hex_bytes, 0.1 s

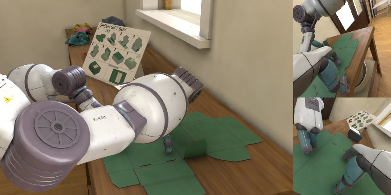R 46 514 896, 1 100 1, -30 -1 96, 104, tips 21 -5 154, 30 119 155, 6 122 153. L -132 534 862, 8 100 -4, -90 9 42, 30, tips 27 -23 133, 24 -92 135, 8 -55 93. Base. Camera 535, 0 38 93, 100 1 0

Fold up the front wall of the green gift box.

80080080080080080020280080080080080E8018008008007F47FC7FC800800800C20800800800800800800800800800800800800
